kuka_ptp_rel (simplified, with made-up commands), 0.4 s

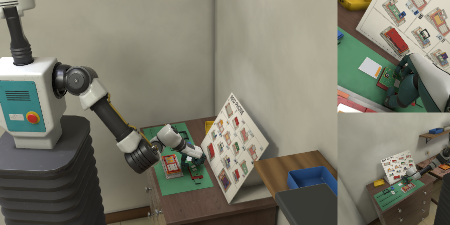R joints -26 39 94 -4 -63 93, 257 -538 7, 0 -1 -100, 31 -95 1, 24, tips 17 19 107, 17 72 108, 6 45 63, -10 43 56, -22 42 51. Torso joints 460. Base. Camera -1275 -688 1196, 85 14 -51, 13 -99 -5

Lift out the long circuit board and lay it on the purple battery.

PTP_REL {A1 0.11, A2 -0.07, A3 -0.17, A4 -0.01, A5 0.08, A6 -0.09}
GRIP(29.3)
SET_thumb({thumb_x -1.4, thumb_y -11.0, thumb_z 3.1})
SET_index({index_x -1.8, index_y 13.3, index_z 3.2})
